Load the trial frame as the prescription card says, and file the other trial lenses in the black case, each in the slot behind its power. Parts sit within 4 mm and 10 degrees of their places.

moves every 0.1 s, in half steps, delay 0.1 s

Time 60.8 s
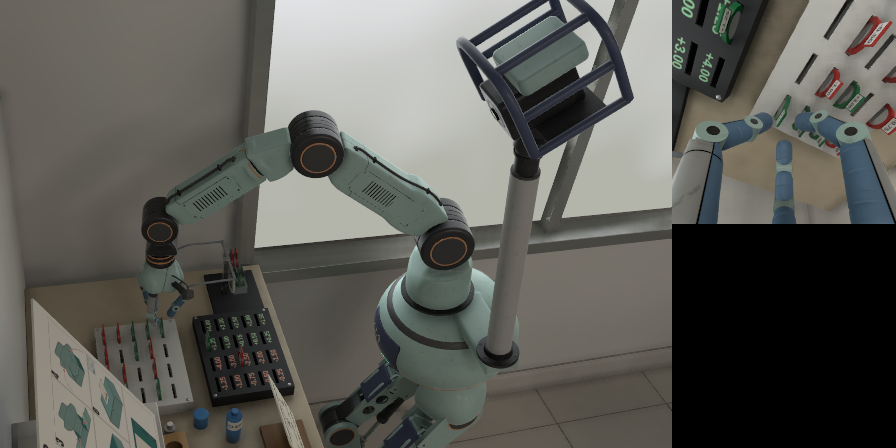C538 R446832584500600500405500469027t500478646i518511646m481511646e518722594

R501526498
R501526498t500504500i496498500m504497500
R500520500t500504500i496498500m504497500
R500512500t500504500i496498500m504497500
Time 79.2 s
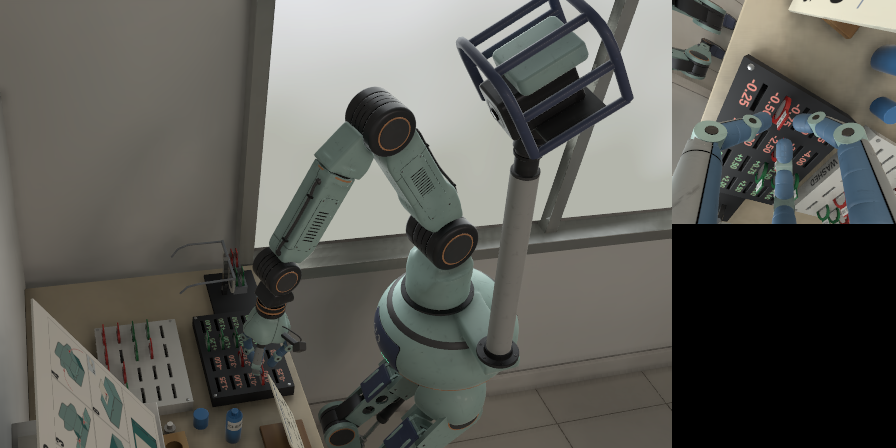C538 R501832557494600497406494467026t500477646i517510646m483511646e547699585

R421480513m499500500
R409494516503502499500
R405500517503502499500
R403502516501500498500
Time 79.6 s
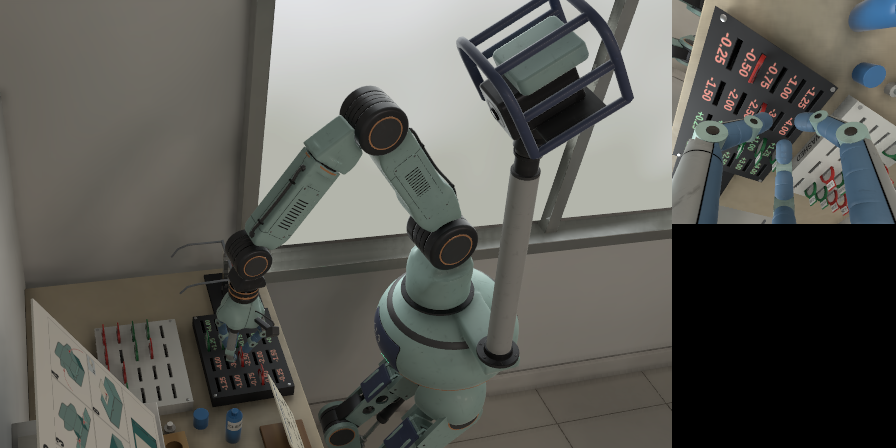C538 R484828560496600499405496468027t500478646i518511646m482511647e538704586

R404502519501500498500
R404500519
R405500517503502499500
R407502515
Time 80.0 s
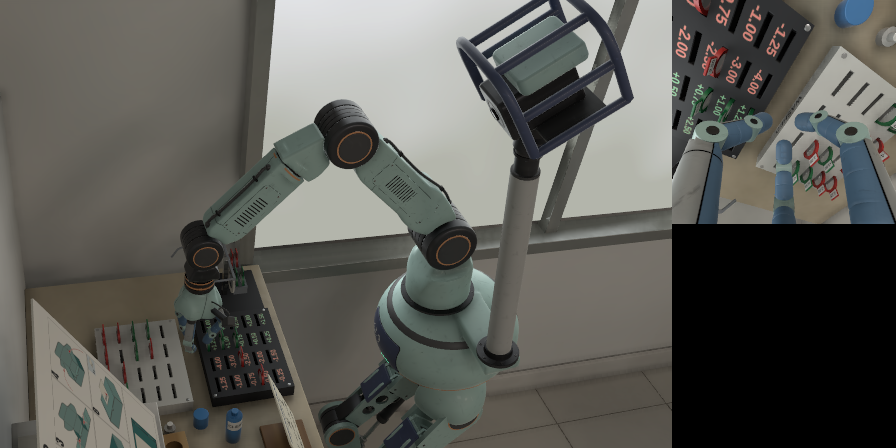C538 R463828564499600499405498468027t500478646i518511646m482511647e526714586

R414508515
R424512514500500500500
R449516509
R474516504
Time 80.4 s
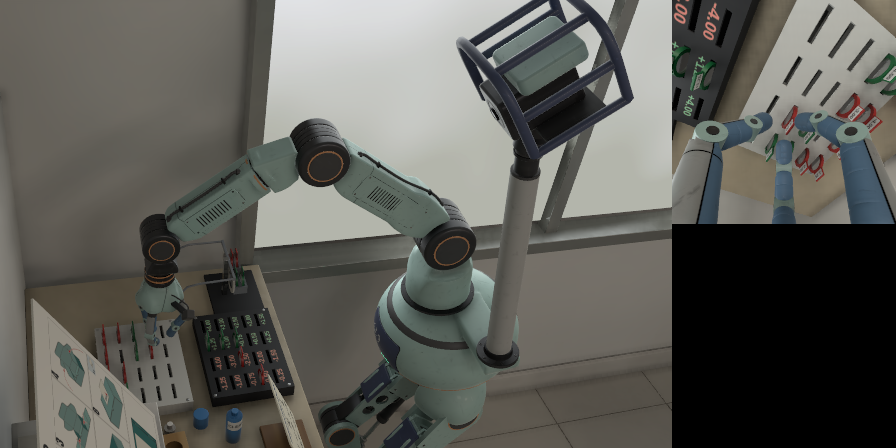C538 R444831567500600500405500469027t500478646i518511646m482511647e517726587

R491510501
R497504501
hold
hold
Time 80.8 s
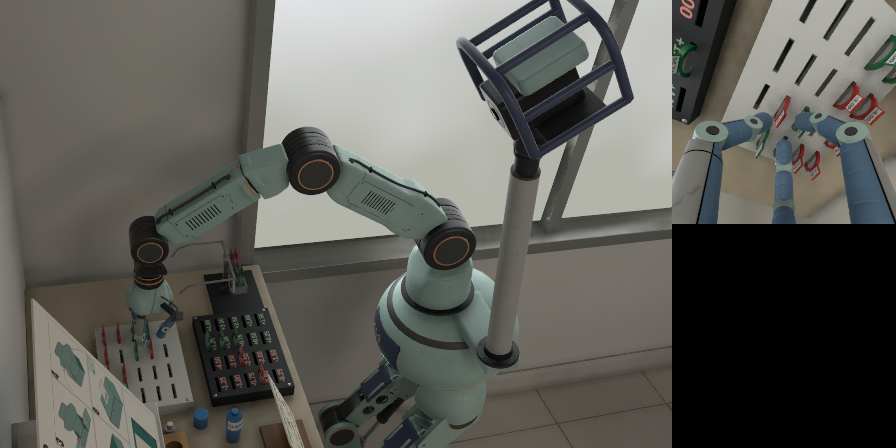C538 R443832567500600500405500469027t500478646i518511646m482511647e516727587

R501512498t500504500i497498500m504498500
R501524498500502500500
R500526500t500504500i497498500m504498500
R500520500500500500500t500504500i496498500m504497500
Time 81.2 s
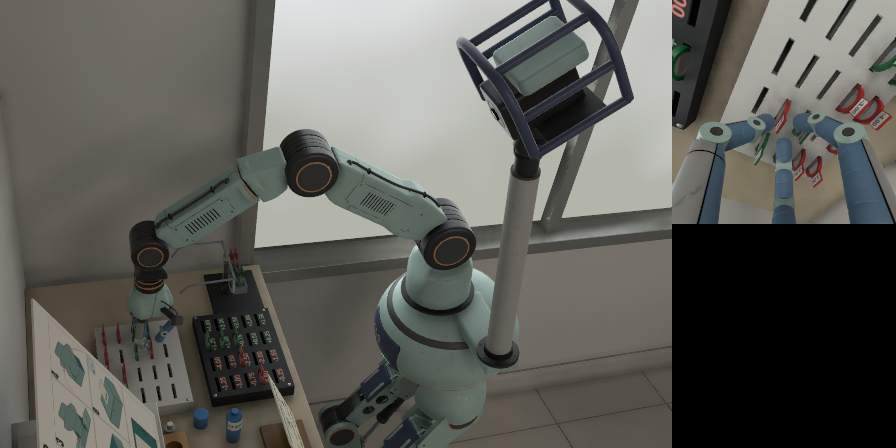C538 R443836567500600500405500470020t500482646i516509646m485509647e515729587

R500512500t500504500m504497500
Rt500504500i496498500m504497500
Rt500504500i496498500m505498500
Rt500504500i496498500m505498500
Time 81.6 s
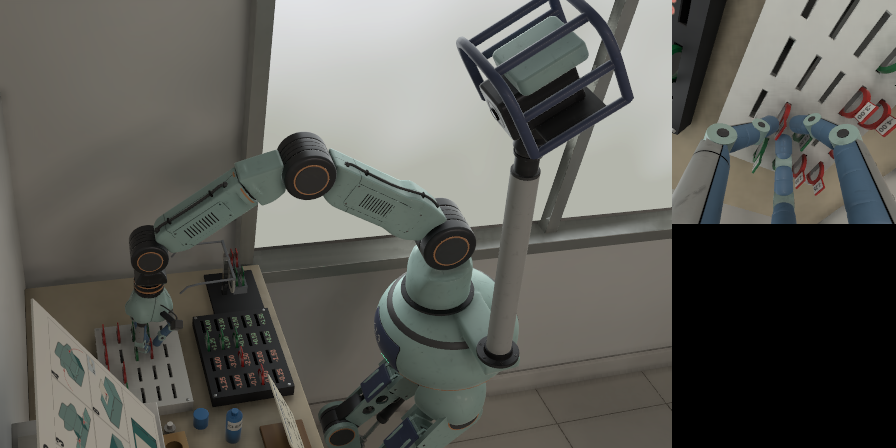C538 R443838567500600500405500469010t500486646i512507646m489506647e514730586

Rt500504500i496498500m505498500
R500496500t500504500i496498500m505497499
R500482500t500499500i496497500m501499499
R502464501i496497500
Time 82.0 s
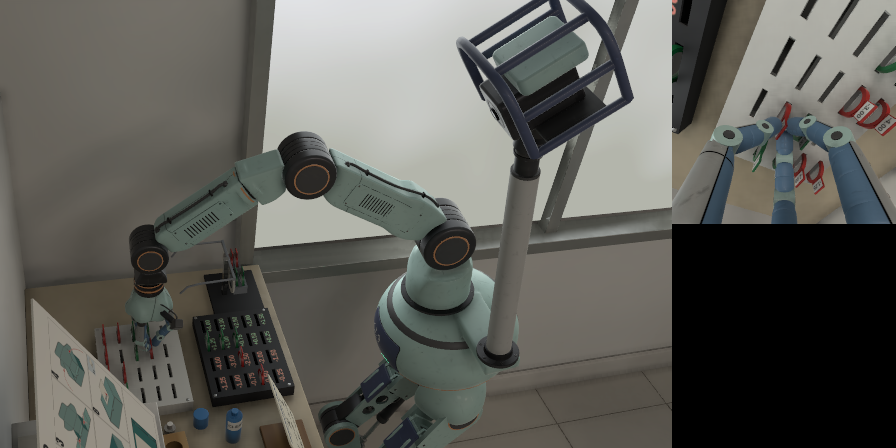C538 R443836567500600500405500469004t500489647i508506647m493505647e515729587

R504440499i495496499
R514426496t500512495i488492492m513492492
R545440484t500522488i477486480m525485481
R575460473499500502500t500529481i469482469m533481470
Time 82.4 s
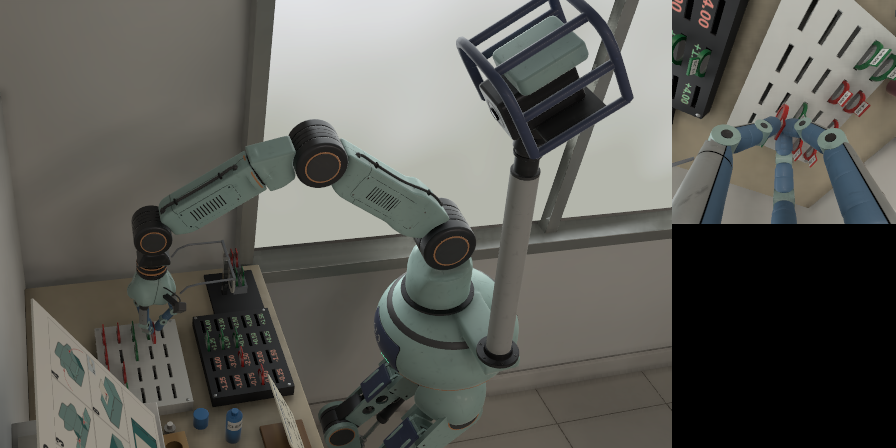C538 R448823566499600500405499469000t500490646i505503646m494504646e521719587

R590480467
R596494467497500501500i470483471
R598500467497500501500
R596500467497500501500
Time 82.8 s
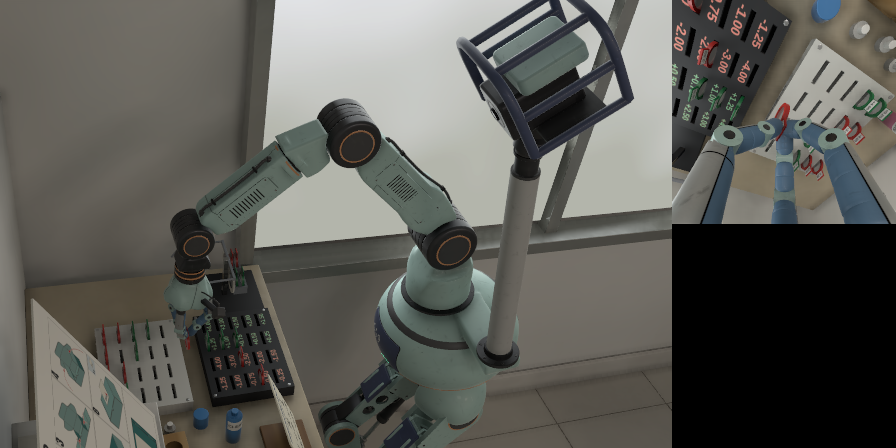C538 R468820559497600499405496469000t500491646i505503646m495504645e535707586

R599504466497500501500
R591512470497500501500
R565532478
R535552488
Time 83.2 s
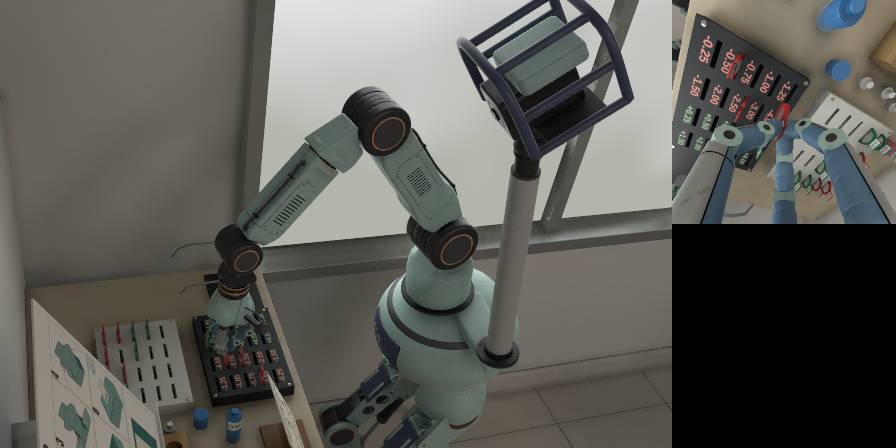C538 R487824552495600497405494469000t500491646i505503646m495504645e544701585

R514552494
R503536499
R500518500
R500506500
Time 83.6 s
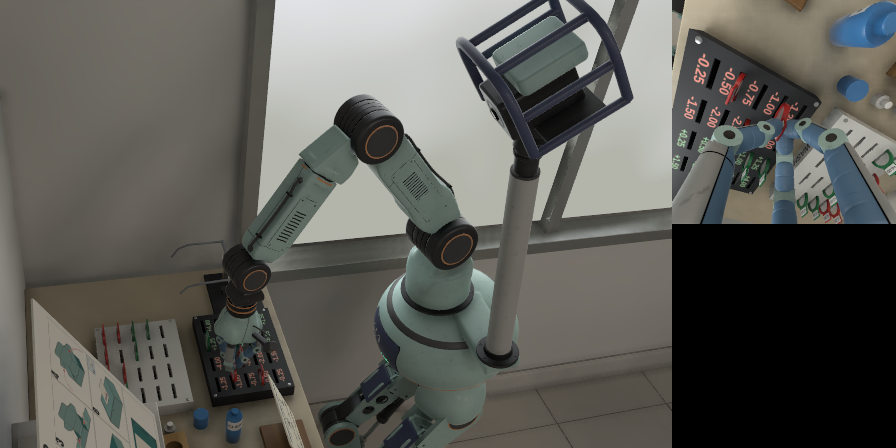C538 R489832551495600497405495469000t500491646i505503646m495504645e540704582

R500500500
hold
hold
R498504499
R498508499
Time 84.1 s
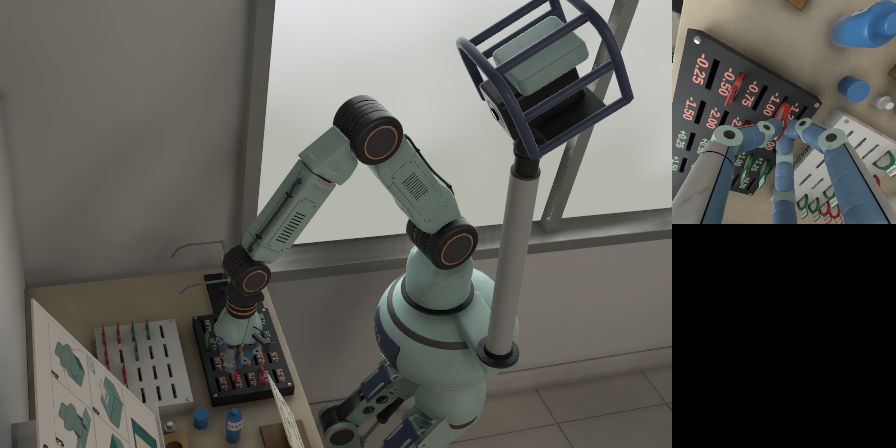C538 R488832551495600497405495469000t500491646i505503646m495504645e540704582

R498514499
R500520500
R500522500
R500520500
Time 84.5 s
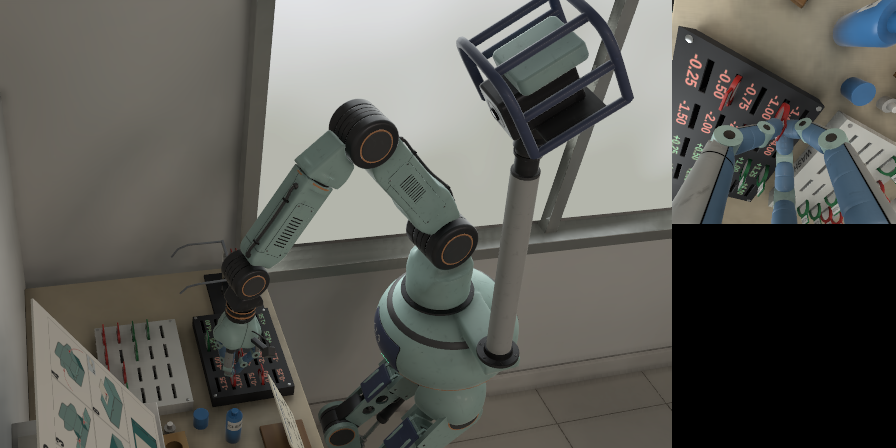C538 R488836551496600497405495469000t500491646i505503646m495504645e538706581

R500514500
hold
hold
Rt500520488i476486480m525485480
Rt500507496i491495494m509494494
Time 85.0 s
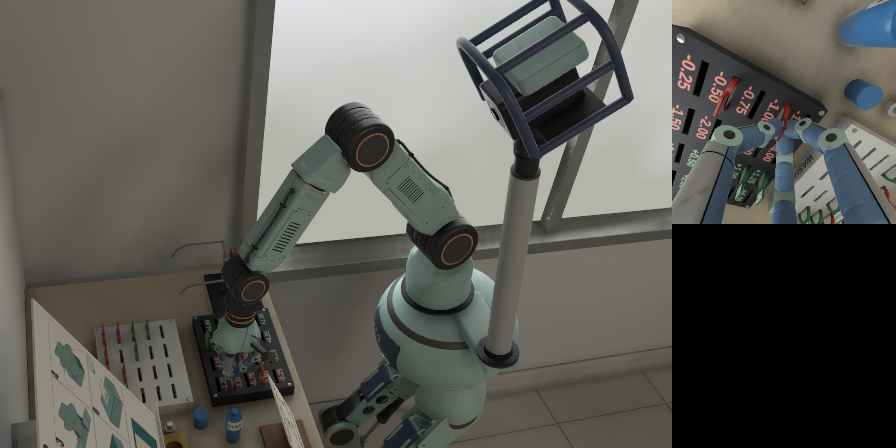C538 R488838551495600497405495469000t500491646i505503646m495504645e537707580

Rt500499500i501500500m499500500
R498498499t500497500i502501500m497501500
Rt500496500i504502500m496502500
R498496499t500488500i511506500m490506500
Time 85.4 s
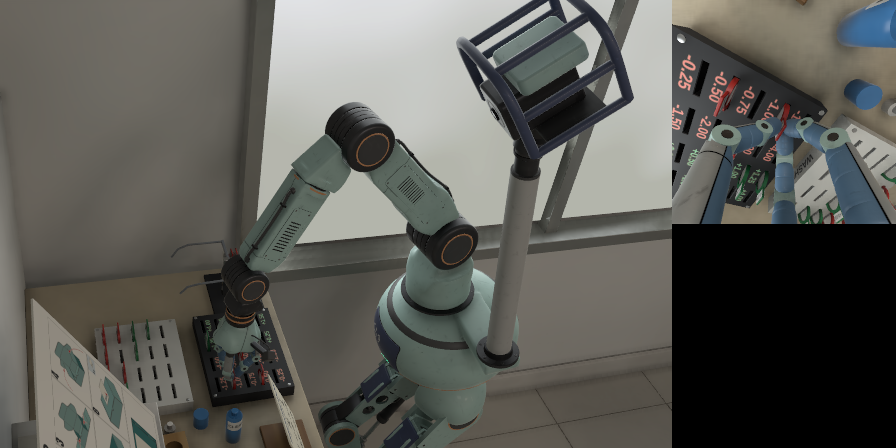C538 R488838551495600497405495469004t500487646i507505646m493505646e537707580

R496480499t500487500i511506500m490505500
R491464501t500494501m492504501
R468458515504500501500m495502501
R444464533508500500500
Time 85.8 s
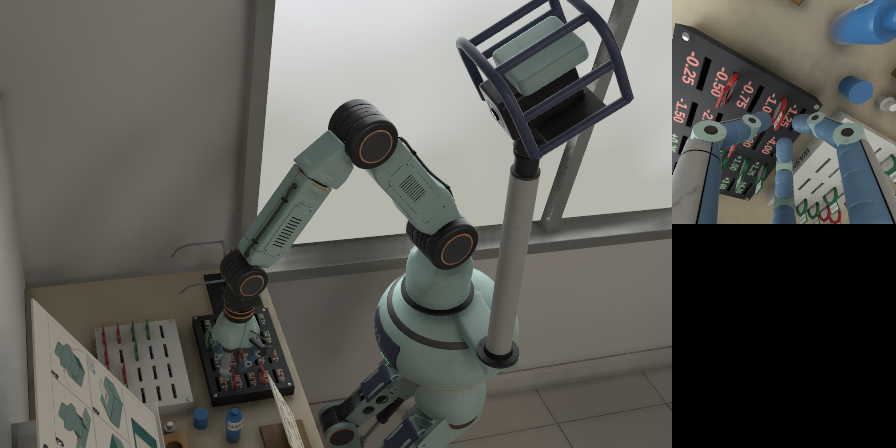C538 R485831552495600498405494469026t500477647i518511646m483510646e539705582

R423480547512500502500
R411494552514500502500
R408500553514500502500
R408502555514500502500
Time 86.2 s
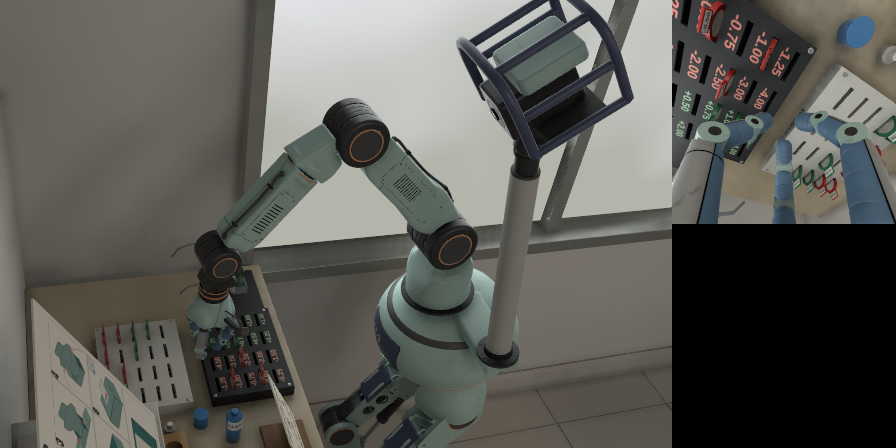C538 R469828562494600506405497469026t500478647i518511646m482511647e531710584

R408502555514500502500
R410502554514500502500
R415506551514500502500
R423510545512500502500
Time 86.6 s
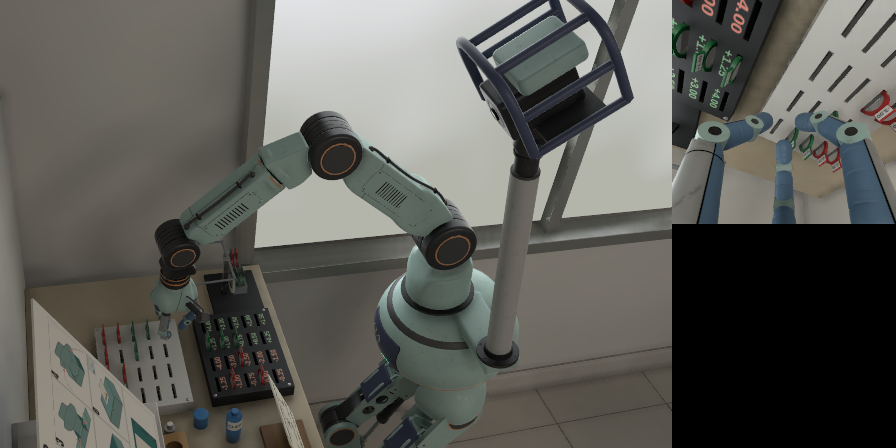C538 R449829575494599516405499469027t500478647i518511646m482511647e520721586

R446516532508500502500
R470518516505500504500
R487512507
hold
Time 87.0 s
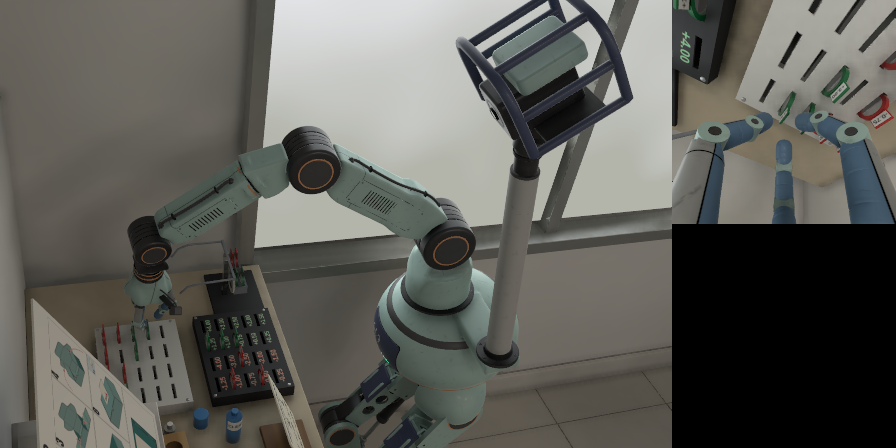C538 R438832581493598521405500469027t500478647i518511646m482511647e515728587

hold
hold
R500512500t500506500i497498501m504497500
R500524500
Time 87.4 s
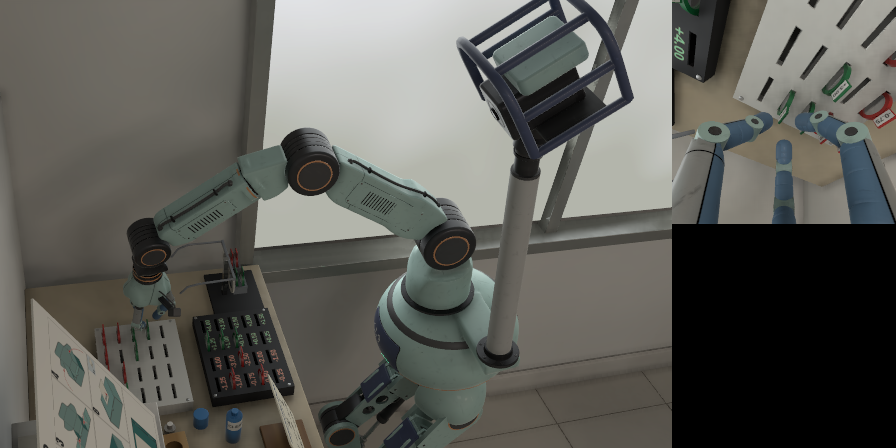C538 R438832581493597521405500469026t500478647i518511646m482511647e515728587

R501526498t500506499i496497500m505497500
R501520498t500506500i495497500m505498500
R500512500t500506500i495497500m505498500
Ri495497500m505497500
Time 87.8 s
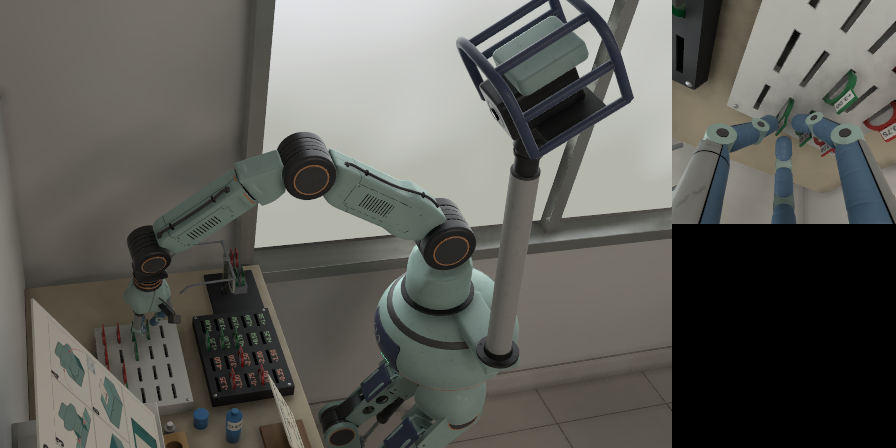C538 R438837581493597521405500469013t500486647i514508647m487508647e514730586

Rt500506500i495497500m505497500
Rt500502500i495497500m505497500
Rt500506497i493496496m506496496
R500498500t500516490i481488486m519488486
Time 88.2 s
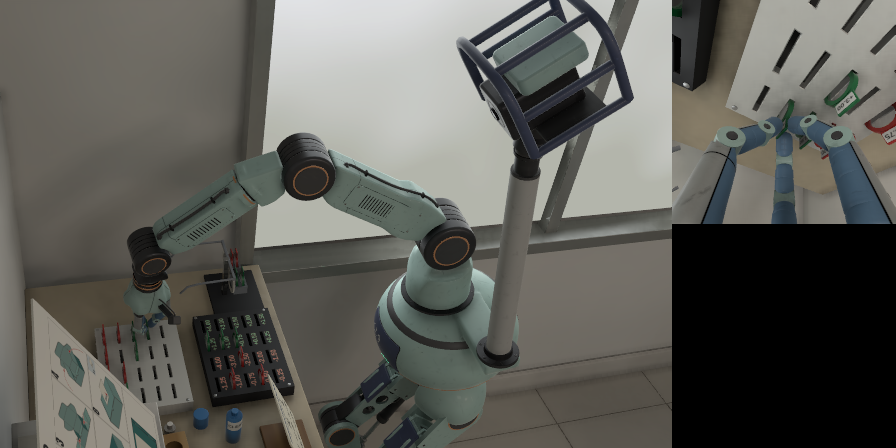C538 R438837581493597521405500469005t500490648i510506648m491506648e514730586

R500484500t500525482i472483474m528483474
R500464500t500527481i471482472m530481472
R504442501i471481473
R513428504
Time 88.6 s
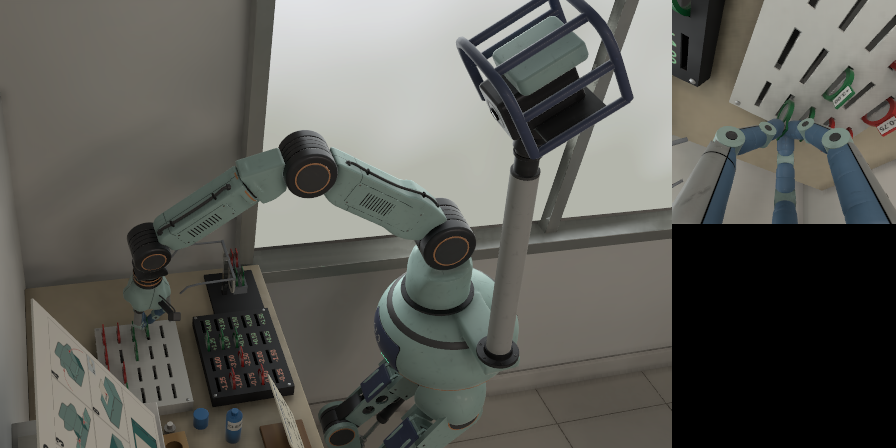C538 R439832581493597521405499469000t500492646i505506645m495505645e516726587

R542438513
R570460524499500502500
R587478529
R595492531499502502500
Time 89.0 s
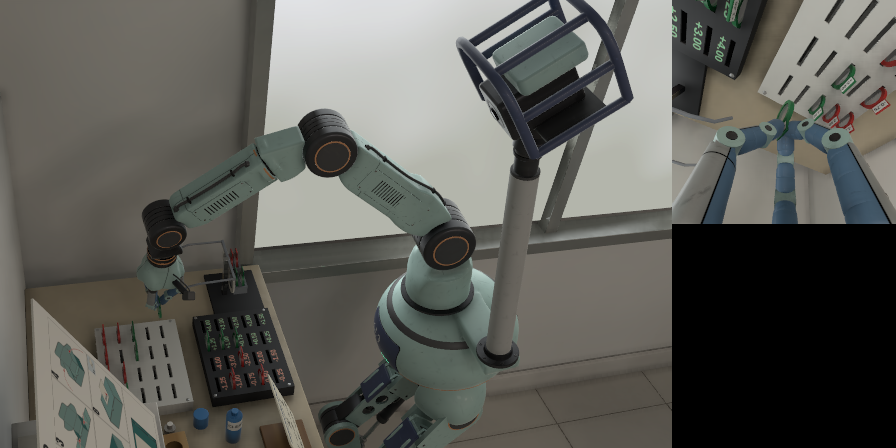C538 R452820585491597521405498469000t500492646i505506645m495505645e528711590

R597500530499502502500
R596500530497500501500
R594504529497500501500
R589512530499500502500
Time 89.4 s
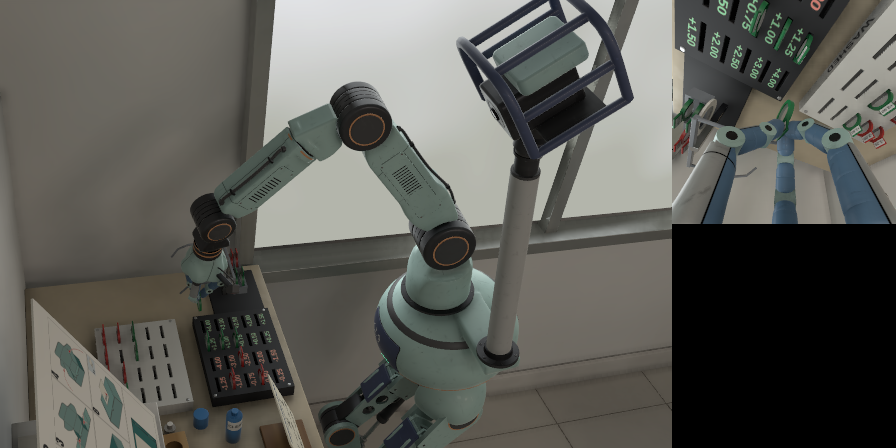C538 R471820591489597519405495469000t500492646i505506645m495505645e542700595

R562534521
R534552511
R511552504
R502536501
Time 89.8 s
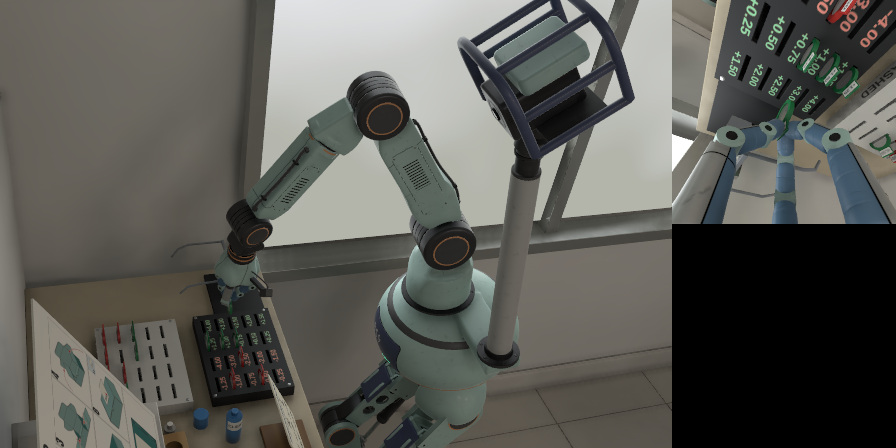C538 R483828595488597519405494469000t500492646i505506645m495505645e541700595

R502518501
hold
hold
hold
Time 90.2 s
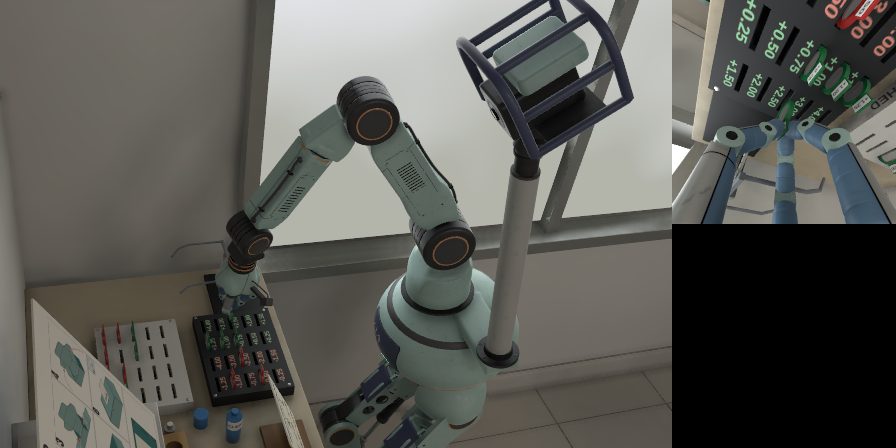C538 R483832595488597519405494469000t500492646i505506645m495505645e540701594

R500504500
R500510500
R500516500
R501520498
R501522498
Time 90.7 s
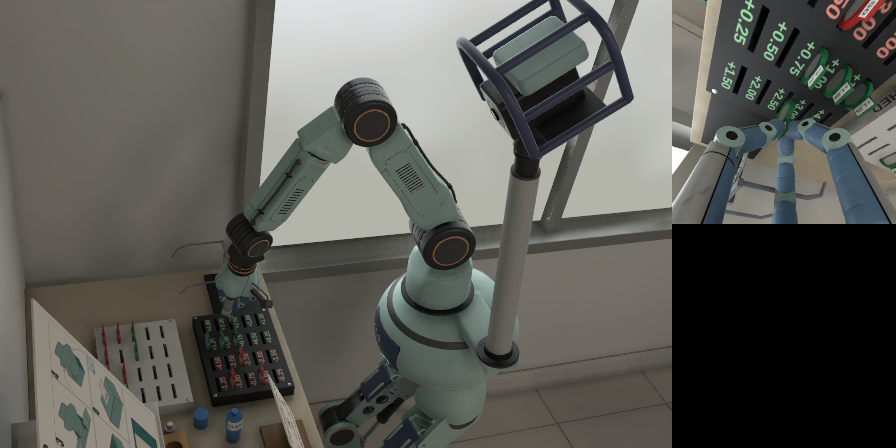C538 R483835595488597519405494469000t500492646i505506645m495505645e538703594

R500522500
hold
hold
R502500501
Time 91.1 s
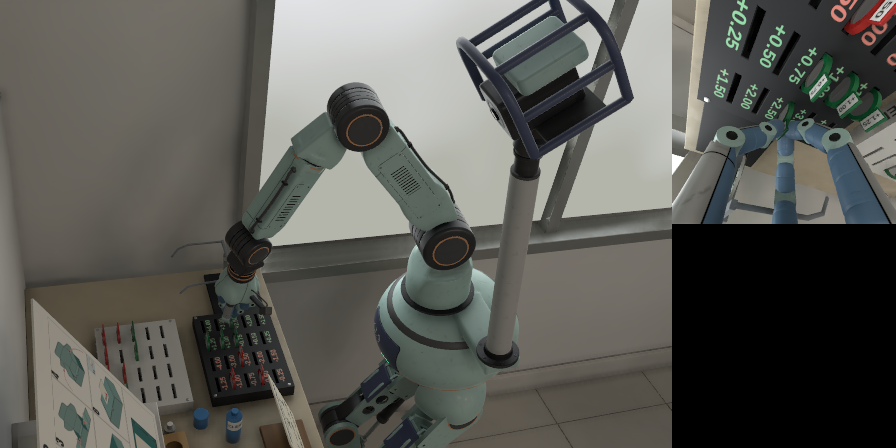C538 R483838595488597519405494469000t500492646i505506645m495505645e536704593

hold
Ri472481474m528482474
Rt500517489i480486483m520486483
Rt500500497i498496496m502497496
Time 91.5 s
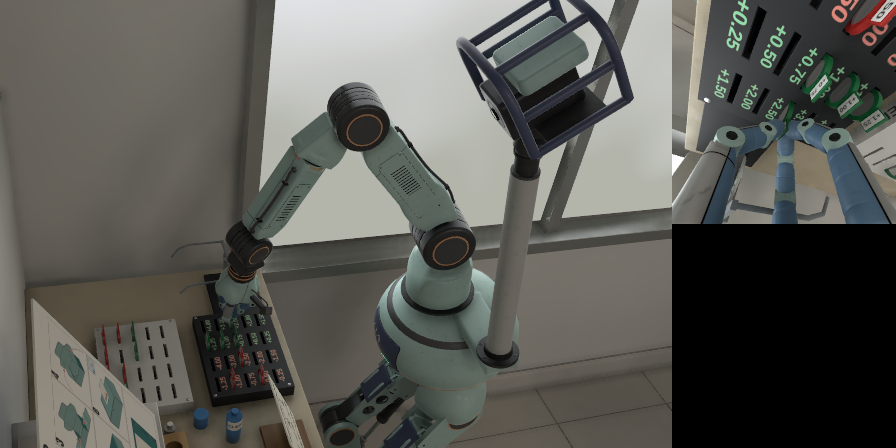C538 R483838595488597519405494469000t500492646i505506645m495505645e536704593

Rt500488500i512504501m488505501
R498500499t500486501i513506502m487506502
R496498499t500487502
R496496499t500494502
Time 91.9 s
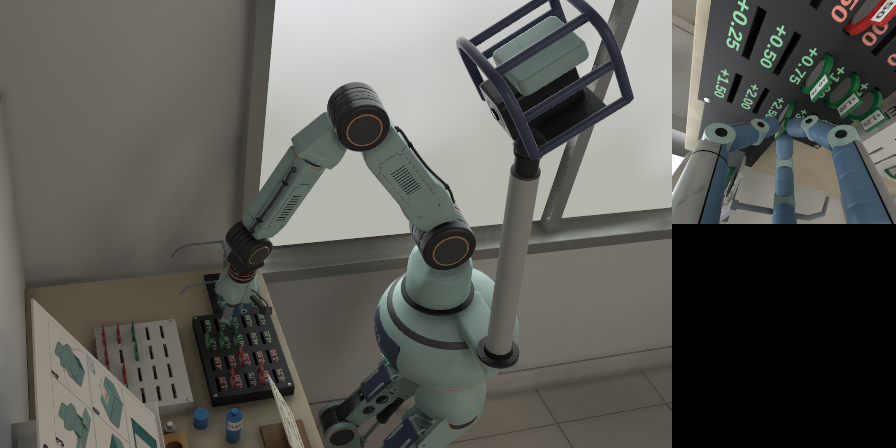C538 R483838595488597519405494469019t500481646i515509646m485509646e536704593

R498480499t500499501
R493464496t500502500i501500500
R470458482
R446464464501500498500
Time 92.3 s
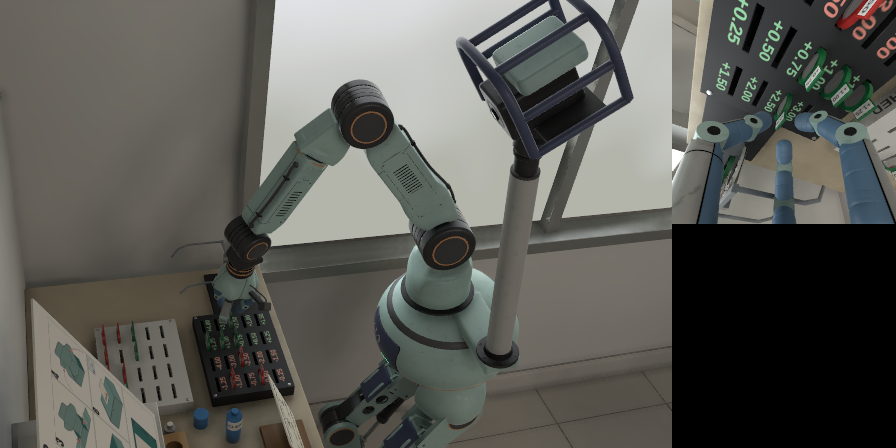C538 R481832594488597519405494469027t500478647i518511646m482511647e539702594

R427480452
R414494446501500496500
R413500444
R411502441501500498500
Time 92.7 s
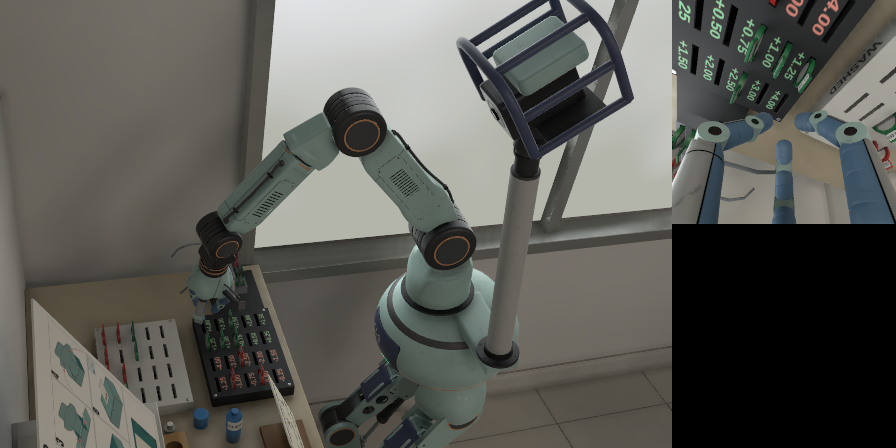C538 R462828582491598520405497469026t500479647i518510646m482511647e530710588

R413502444501500498500
R413502444501500498500
R418506447
R429510453500500500500
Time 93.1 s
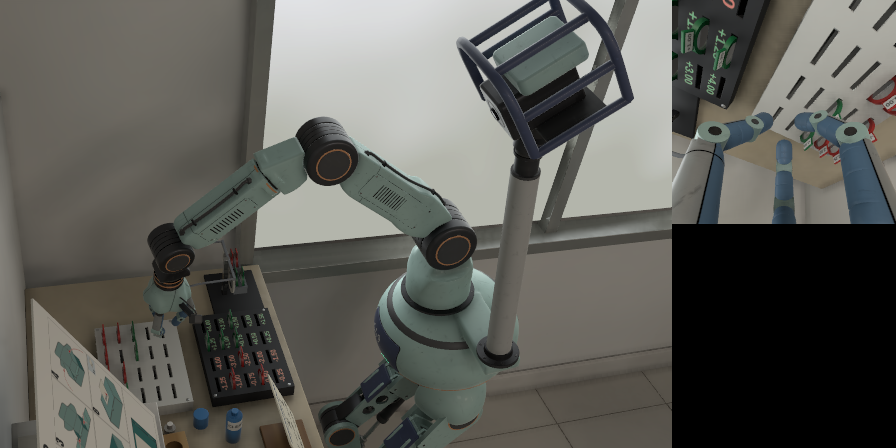C538 R445829571493598521405500470026t500479647i518510646m482511647e518725582

R449514468
R472516483
R487512494
hold
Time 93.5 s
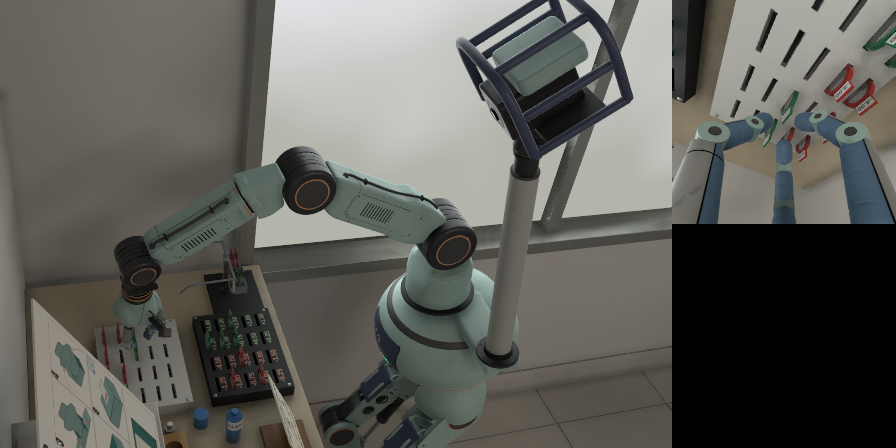C538 R436832565493598521405500470026t500479647i518510646m482511647e514735579

R500500500
hold
R500502500t500506500i496498500m504497500
R500512500
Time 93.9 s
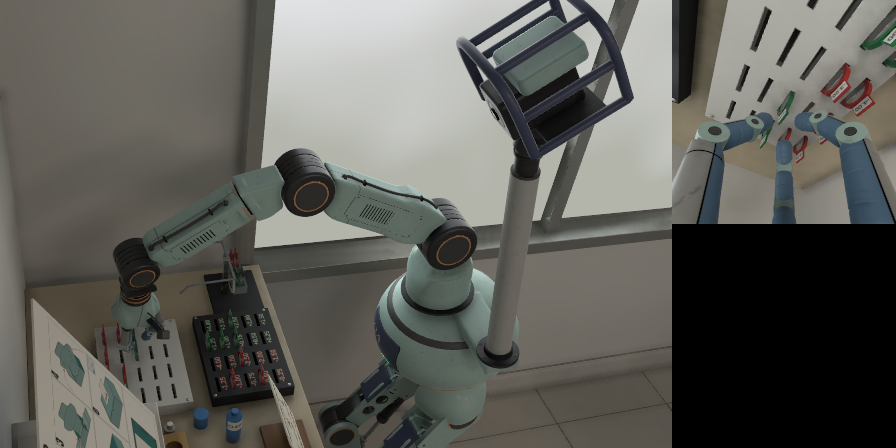C538 R436832564493598521405499470025t500480647i518510646m482511647e514735579

R500522500503500499500t500506500i496498500m504497500
R500526500t500506500i496498500m505497500
R498522499t500505500i496498500m505498500
Rt500506500i496498500m505497500
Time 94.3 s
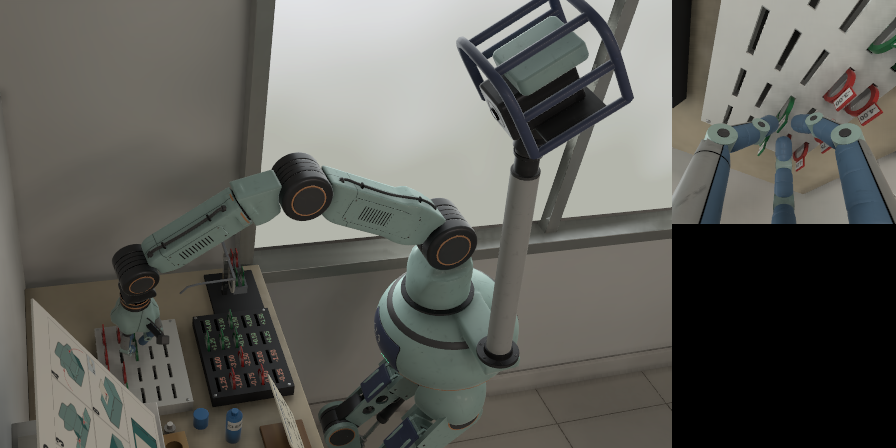C538 R436837564493597522405500470013t500487647i514508647m487507647e512738578

R500502500t500506500i496497500m505497500
Rt500504500i496497500m505497500
Rt500502499i499499500m502498499
Rt500512493i487492491m514491490
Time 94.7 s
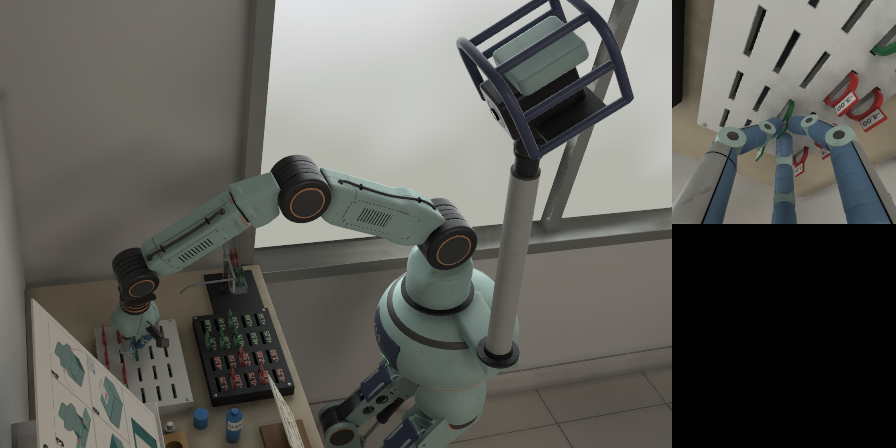C538 R435837564493597522405500470006t500490648i511507647m491506648e512738578

R500498500t500522485i475485480m525484479
R500484500t500529479i469481471m531480470
R499464502i473482475m528481473
R503440503t500527481i474482476m527480474
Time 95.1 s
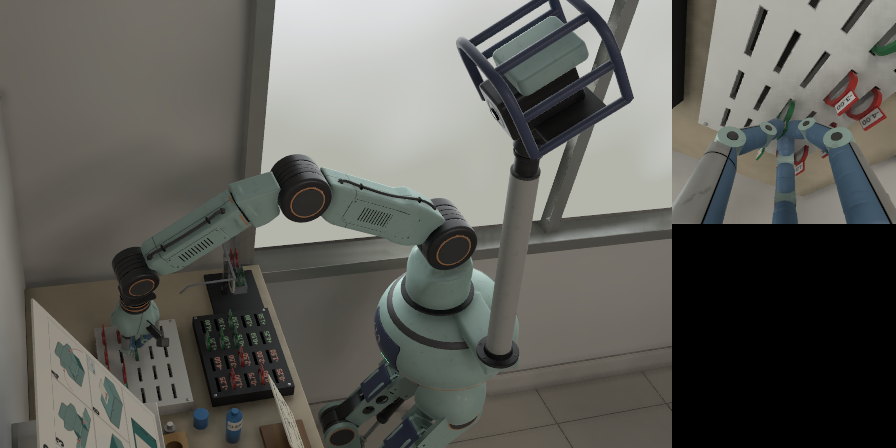C538 R436835565493597522405500470000t500493646i506505644m495505645e513736579

R512426508i473482475m526480475
R538436526497500501500
R565460547
R580480558499500502500
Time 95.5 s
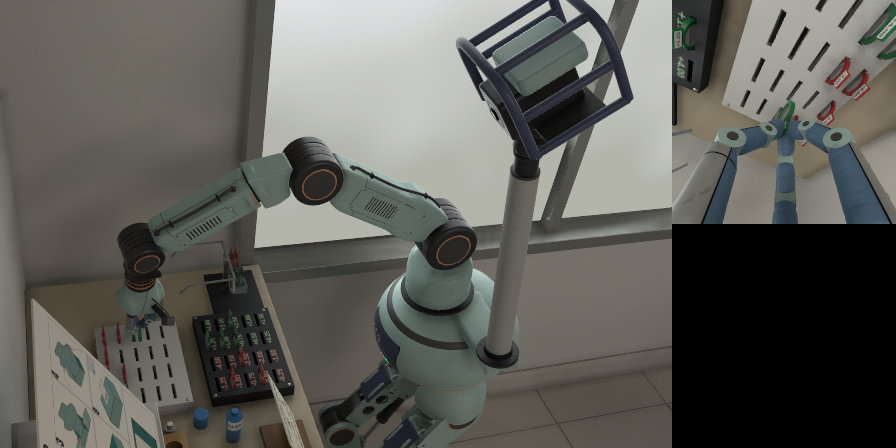C538 R444821570492598521405499469000t500493646i505505644m495505645e521721583

R585492558499500502500
R585498558499500502500
R582500559497500501500
R584504560497500501500
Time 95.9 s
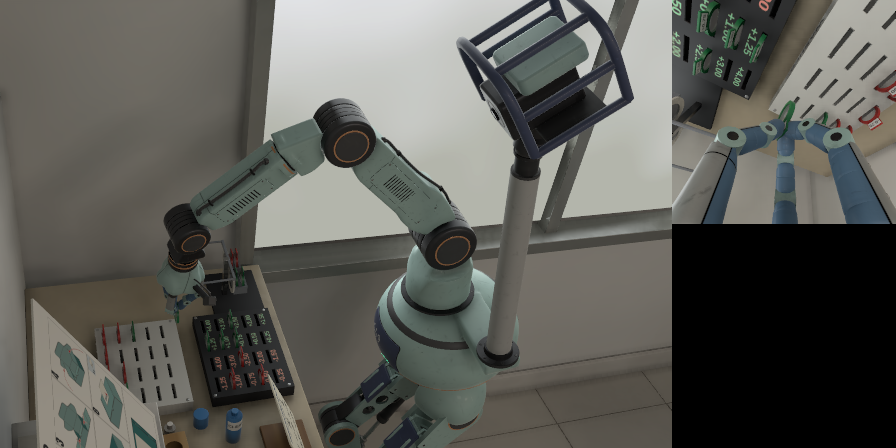C538 R460820582490597520405496469000t500493646i505506644m495505645e535706591

R579512556499502502500m525479475
R557534541
R531552522500500500500
R512552508
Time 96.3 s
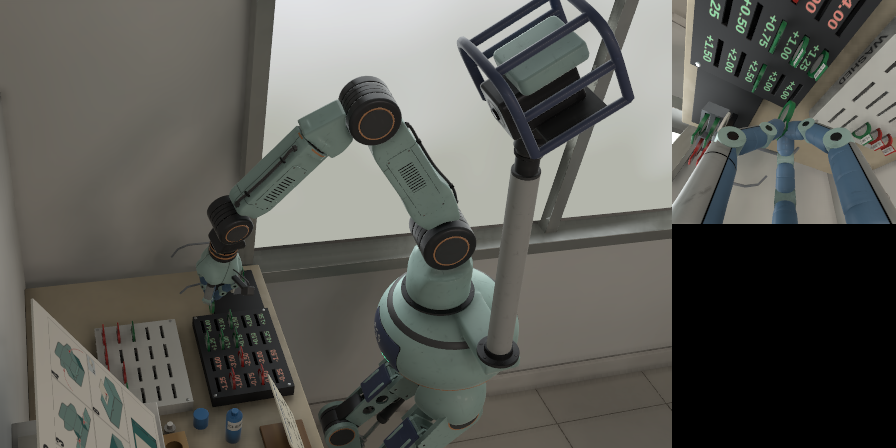C538 R475825592488597519405494470000t500493646i505505644m495505645e539702594

R504538501
R500516500
R500504500t501527481m525478476
hold
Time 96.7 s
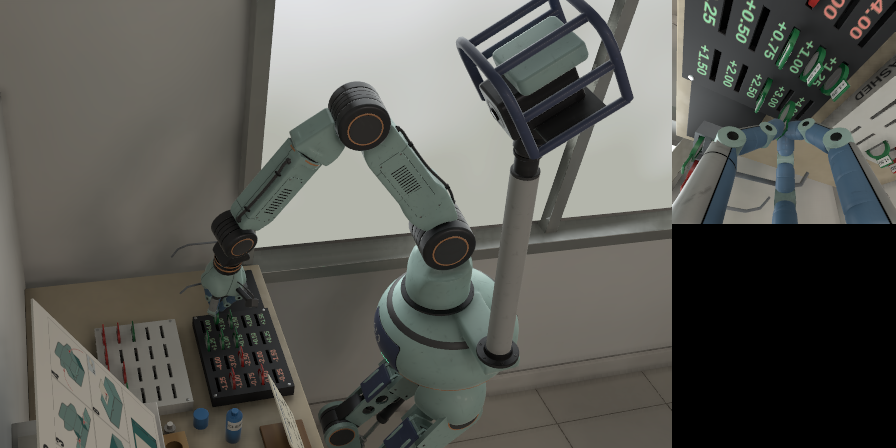C538 R475832593488598519405494469000t500493646i505505644m495505645e536704593

hold
R502502501501500496500
R502506501502500492500
R501508498t501527481m524478476
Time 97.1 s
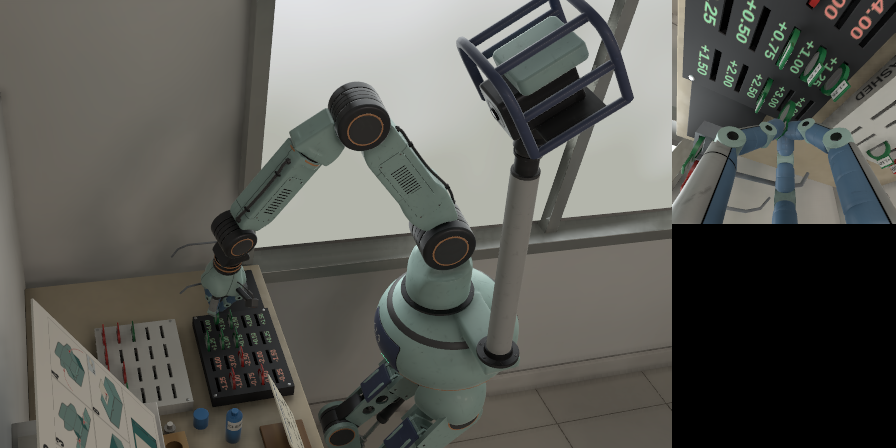C538 R476832593490598519405496469000t500493646i505505644m495505645e535705593

R501510498
R500512500
R500516500
R500520500t501527481m523477477
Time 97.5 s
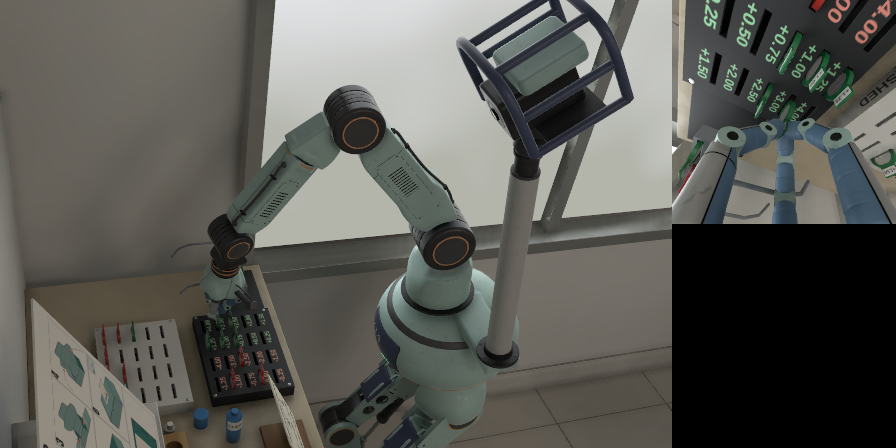C538 R476835593491598520405498469000t500493646i505505644m495505645e533706593

R502520501
R502512501
Rt501527480
R500500500t501527480
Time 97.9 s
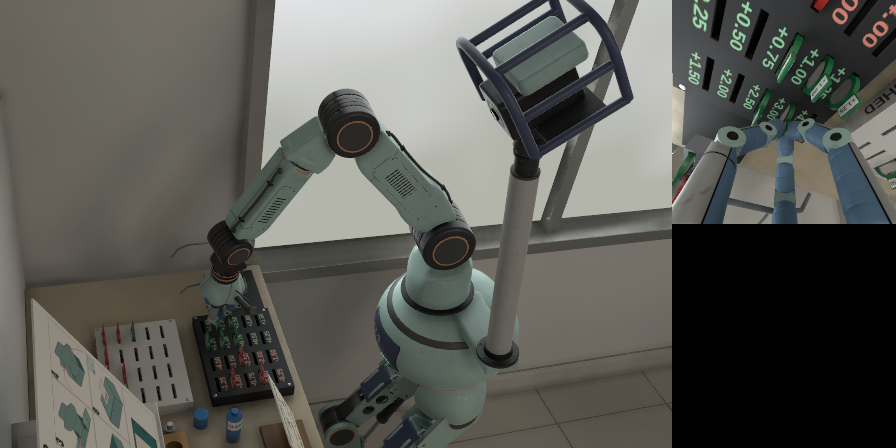C538 R476838593491598520405498469000t500493646i505505644m494505645e532708592

Rt501527480
Rt501521487i479486483m520485484
Rt500508496i492495495m507493495
Rt500499500i501500500m499500500
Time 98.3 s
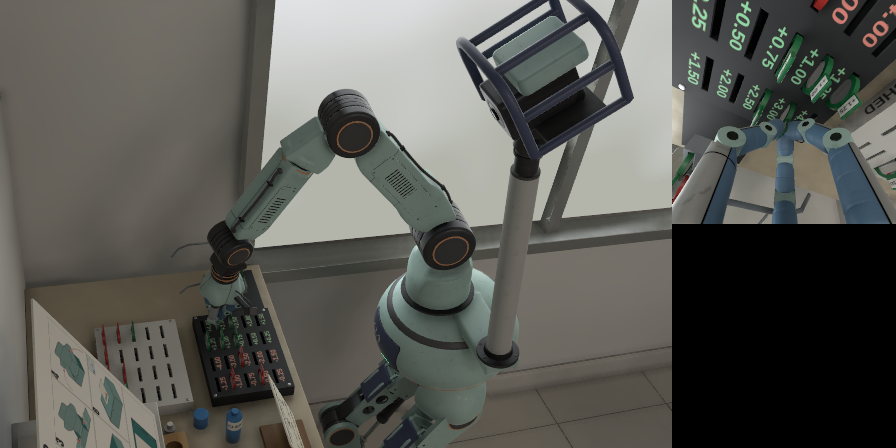C538 R476838593491598520405498469000t500492646i505506644m494505645e532708592

Rt500497500i503501500m497501500
Rt500496500i504502500m496502500
R498500499t500488499i509504501m490505500
R496496499t500487499i510504502m489505501
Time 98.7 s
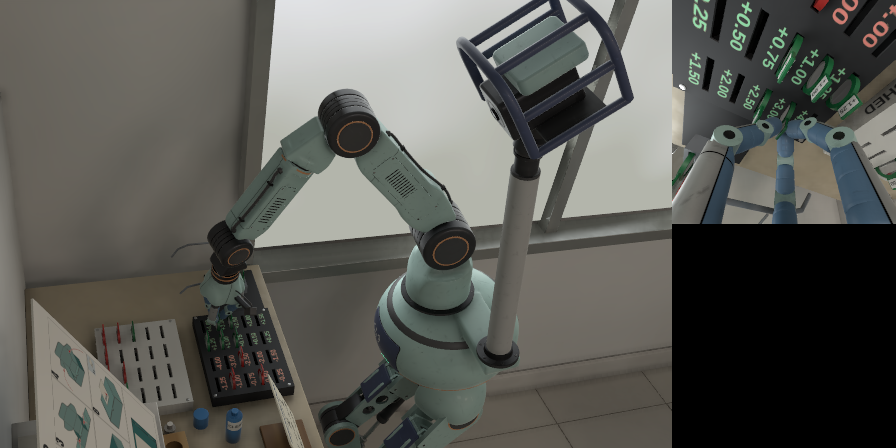C538 R476838593491598520405498469007t500488647i508507644m491507645e532708592

R496480499t500492500m492503501
R490462497
R465458491496500499500i503501501
R434464482491500495500t500501500
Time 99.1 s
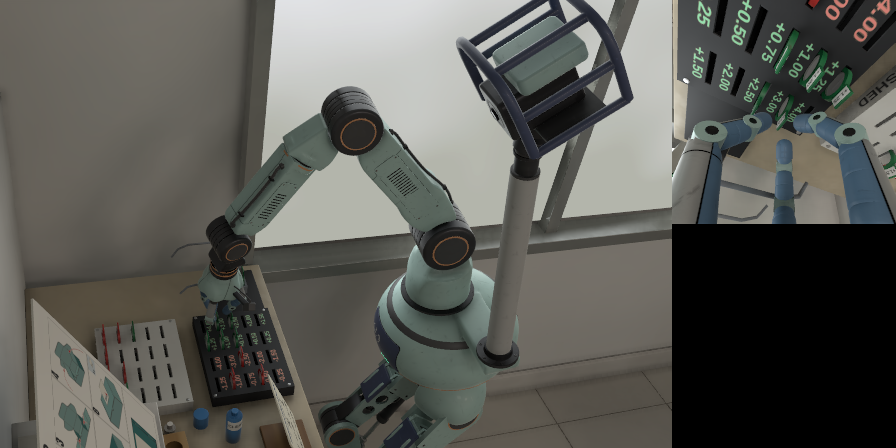C538 R474832592491598519405498469026t500478646i517511646m482510646e534706593

R410478474487500494500
R398494471487500494500
R396502470487500496500
R397504468487500496500
